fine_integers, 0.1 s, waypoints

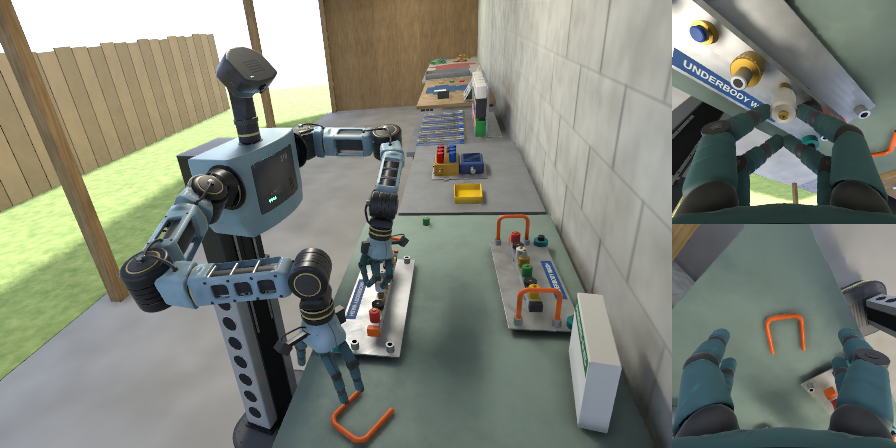R 459 -417 1020, 0 1 -100, -91 42 0, 112, tips 18 -65 131, 19 65 131, -19 65 131, -19 -65 131. L 395 -32 962, -15 -17 -97, 77 -64 0, 22, tips 19 19 131, 19 -20 131, -19 -7 127, -19 6 127. Base. Camera 797 -918 1607, -44 79 -43, 89 43 -12
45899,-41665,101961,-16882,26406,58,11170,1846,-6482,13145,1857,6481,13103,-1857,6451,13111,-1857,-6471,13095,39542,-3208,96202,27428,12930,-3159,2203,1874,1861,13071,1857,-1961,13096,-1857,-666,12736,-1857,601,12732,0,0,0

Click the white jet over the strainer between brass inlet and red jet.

45921,-41650,101955,-16970,26377,11,11170,1850,-6411,13103,1857,6421,13097,-1857,6457,13070,-1857,-6480,13094,39627,-3321,95763,27473,12736,-3116,632,1874,781,12722,1857,-230,12477,-1857,-256,12567,-1857,204,12577,4,28,0
